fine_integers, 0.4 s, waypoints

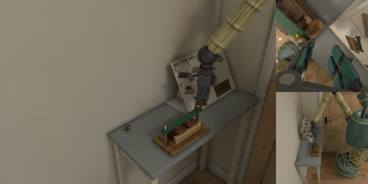R 653 -168 139, 1 0 -100, 24 -97 1, 42. Camera 301 778 805, 53 -66 -53, -80 -59 -6
65322,-16821,13886,31131,3768,140,4182

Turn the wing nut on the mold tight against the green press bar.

62328,-14367,13896,30848,5263,205,4182
